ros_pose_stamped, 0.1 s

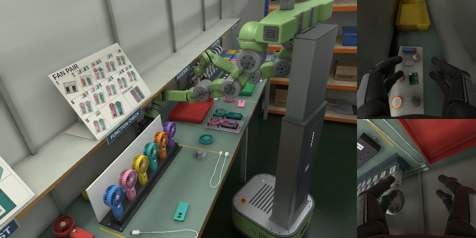R 683 -48 171, 61 -11 -79, 18 98 0, 90, tips 19 -53 147, 18 54 146, -18 53 146, -18 -53 147. L 557 530 69, -21 74 -64, 96 28 0, 59, tips 19 38 146, 18 -38 146, -18 -37 147, -18 38 147. Base. Camera -539 1221 913, 65 -56 -51, -70 -71 -10
right_pose: {position: {x: 0.6830, y: -0.0476, z: 0.1711}, orientation: {x: 0.084, y: 0.942, z: -0.027, w: 0.325}}
right_gripper: {position: 0.0905}
right_thumb: {thumb_x: 0.0186, thumb_y: -0.0529, thumb_z: 0.1466}
right_index: {index_x: 0.0184, index_y: 0.0536, index_z: 0.1463}
right_middle: {middle_x: -0.0184, middle_y: 0.0533, middle_z: 0.1465}
right_ring: {ring_x: -0.0184, ring_y: -0.0528, ring_z: 0.1465}
left_pose: {position: {x: 0.5568, y: 0.5303, z: 0.0694}, orientation: {x: -0.545, y: -0.723, z: -0.255, w: 0.339}}
left_gripper: {position: 0.0595}
left_thumb: {thumb_x: 0.0187, thumb_y: 0.0379, thumb_z: 0.1464}
left_index: {index_x: 0.0184, index_y: -0.0376, index_z: 0.1465}
left_middle: {middle_x: -0.0184, middle_y: -0.0374, middle_z: 0.1469}
left_ring: {ring_x: -0.0184, ring_y: 0.0378, ring_z: 0.1468}
base: {forward: 0.0000, left: 0.0000, turn_left: 0.000}

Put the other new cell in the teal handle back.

right_pose: {position: {x: 0.6831, y: -0.0475, z: 0.1711}, orientation: {x: 0.084, y: 0.942, z: -0.027, w: 0.324}}
right_gripper: {position: 0.0906}
right_thumb: {thumb_x: 0.0183, thumb_y: -0.0537, thumb_z: 0.1466}
right_middle: {middle_x: -0.0184, middle_y: 0.0530, middle_z: 0.1465}
right_ring: {ring_x: -0.0184, ring_y: -0.0531, ring_z: 0.1465}
left_pose: {position: {x: 0.5510, y: 0.5417, z: 0.0695}, orientation: {x: -0.524, y: -0.722, z: -0.267, w: 0.365}}
left_gripper: {position: 0.0606}
left_thumb: {thumb_x: 0.0187, thumb_y: 0.0381, thumb_z: 0.1464}
left_index: {index_x: 0.0184, index_y: -0.0376, index_z: 0.1464}
left_middle: {middle_x: -0.0184, middle_y: -0.0376, middle_z: 0.1469}
left_ring: {ring_x: -0.0184, ring_y: 0.0380, ring_z: 0.1468}
base: {forward: 0.0000, left: 0.0001, turn_left: 0.000}
